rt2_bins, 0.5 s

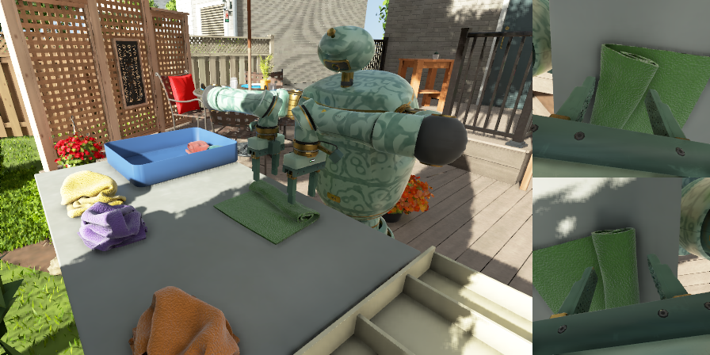R 421 -72 867, 1 -2 -100, -100 -6 -1, 65. L 437 104 866, 1 -2 -100, 100 1 1, 65. Base. Camera 975 620 1232, -58 -72 -39, -78 62 1

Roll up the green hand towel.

0 120 129 134 128 92 129 104 120 128 134 127 92 129 105 128 128 128
